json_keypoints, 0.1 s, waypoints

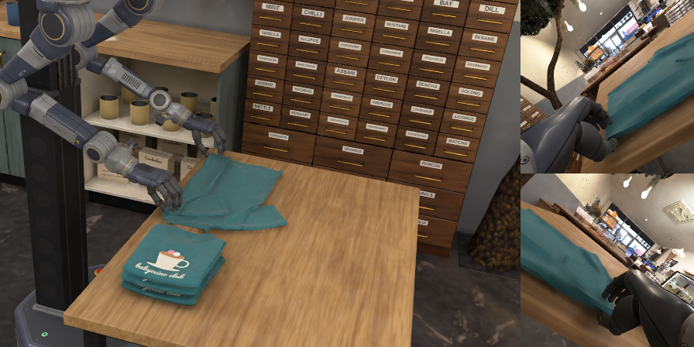R 340 -172 826, 44 0 -90, 90 1 44, 25, tips 15 27 124, 21 67 125, 4 67 125, -13 67 122, -27 69 110. L 334 193 826, 43 1 -90, -90 -1 -43, 25, tips 15 -27 124, 21 -67 125, 4 -67 125, -13 -67 122, -28 -69 110. Base. Camera 884 -1492 1642, -20 87 -44, 96 27 9
{"right": {"points": [287.8, -172.6, 934.4, 319.9, -172.6, 816.7, 360.3, -172.0, 836.3], "thumb": [14.9, 27.0, 124.2], "index": [21.0, 66.7, 125.2], "middle": [3.9, 67.2, 124.8], "ring": [-12.6, 67.4, 121.6], "little": [-27.4, 69.1, 109.6]}, "left": {"points": [281.8, 192.5, 934.0, 313.4, 193.1, 816.1, 353.8, 193.6, 835.5], "thumb": [14.9, -27.0, 124.2], "index": [21.2, -66.9, 125.2], "middle": [4.1, -66.7, 125.4], "ring": [-12.6, -67.2, 121.7], "little": [-27.8, -69.2, 109.6]}, "base": [0.0, 0.0, 0.000]}

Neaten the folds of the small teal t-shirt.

{"right": {"points": [284.8, -172.3, 945.6, 310.3, -172.7, 825.2, 359.6, -171.9, 847.9], "thumb": [15.0, 22.9, 124.2], "index": [21.0, 70.5, 125.2], "middle": [3.8, 71.8, 124.8], "ring": [-12.6, 71.9, 121.6], "little": [-27.3, 73.1, 109.6]}, "left": {"points": [278.7, 192.2, 944.9, 303.5, 192.6, 824.4, 352.7, 193.2, 846.6], "thumb": [14.9, -23.1, 124.2], "index": [21.3, -71.6, 125.2], "middle": [4.1, -70.6, 125.4], "ring": [-12.6, -71.1, 121.7], "little": [-27.7, -73.3, 109.5]}, "base": [0.0, 0.2, 0.000]}
